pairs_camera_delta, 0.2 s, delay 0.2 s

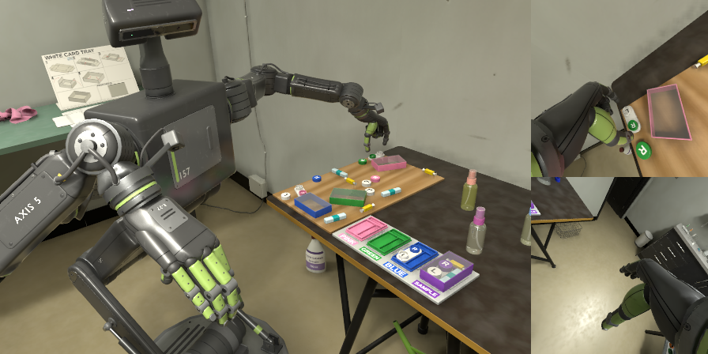R -89 150 553, 8 89 44, 84 17 -51, 96, tips 15 -12 123, 21 106 124, 4 106 125, -13 107 122, -28 104 102. L 383 -110 1434, 9 90 43, -83 31 -46, 44, tips 15 -6 124, 15 -88 125, 6 -44 74, -10 -40 66, -21 -39 60. Base. Camera 620, -8 -89 -44

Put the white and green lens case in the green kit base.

R: position x=+0 y=+0 z=+0 rotation rx=+0.1 ry=+0.0 rz=+0.0 | L: position x=+1 y=+4 z=+0 grip=+1 thumb thumb_x=+0 thumb_y=+1 thumb_z=+0 index index_x=+0 index_y=-1 index_z=+0 middle middle_x=+0 middle_y=+0 middle_z=+1 ring ring_x=+0 ring_y=+0 ring_z=+0 little little_x=+0 little_y=+0 little_z=+0 | base forward=+0 left=+0 turn_left=+0.0
